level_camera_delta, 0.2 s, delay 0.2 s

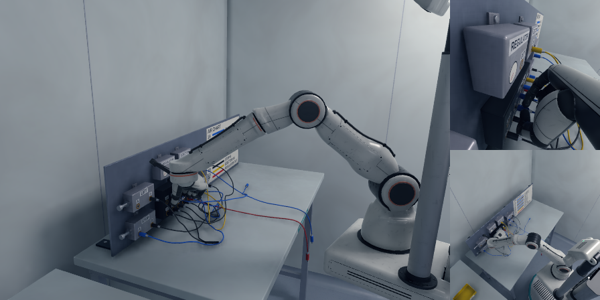R -177 532 1230, -35 88 33, 42 -17 89, 0, tips 23 53 155, 27 79 157, 9 64 89, -14 61 79, -32 60 72. Base. Camera 1471, 0 26 97, 100 -1 0

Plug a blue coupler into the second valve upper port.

R494499501500499500500t506517491i503482488m500500500r500500500l501500500 B500500500
